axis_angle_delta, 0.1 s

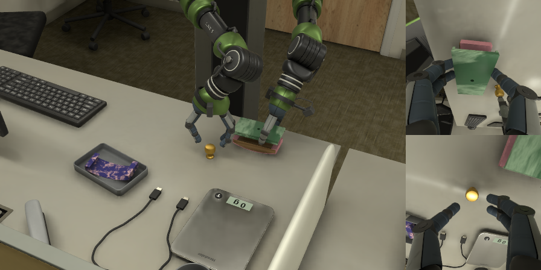R 544 -66 69, 0 0 -100, 8 100 0, 47, tips 0 -33 146, 12 31 147, -12 32 147. L 500 84 59, -12 -24 -96, 91 -42 -1, 60, tips 0 38 145, 12 -38 147, -12 -38 146. Base. Camera 1580 -72 907, -78 -1 -62, -1 100 0

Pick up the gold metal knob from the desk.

right position: -0.3 -0.1 -0.2; rotation: 0.67 -0.63 -0.39 0.3; gripper: 4.8; thumb: 0.0 0.0 0.0; index: 0.0 0.0 0.0; middle: 0.0 0.1 0.0
left position: 0.0 -0.1 0.0; gripper: 4.4; thumb: 0.0 -1.8 -0.3; index: 0.0 1.4 -0.1; middle: 0.0 1.3 -0.2
base: 0.0 0.0 0.0
